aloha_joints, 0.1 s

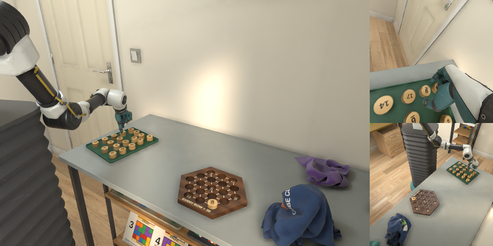R joints 27 -4 65 7 -56 -18, 588 -167 828, 0 0 -100, 96 28 0, 29, tips 15 16 124, 15 77 125, 6 44 74, -10 40 66, -21 39 59. Torso joints 448. Base. Camera -492 -715 1359, 90 18 -40, 19 -98 -1
[0.466, -0.069, 1.127, 0.121, -0.970, -0.307, 0.30, 0.015, 0.016, 0.124, 0.015, 0.077, 0.125, 0.006, 0.044, 0.074, -0.010, 0.040, 0.066, -0.021, 0.039, 0.059, 0.448, 0.000, 0.000, 0.000]

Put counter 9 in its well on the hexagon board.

[0.466, -0.070, 1.112, 0.121, -0.954, -0.309, 0.26, 0.015, 0.021, 0.124, 0.015, 0.072, 0.125, 0.006, 0.044, 0.074, -0.010, 0.040, 0.066, -0.021, 0.039, 0.059, 0.448, 0.000, 0.000, 0.000]
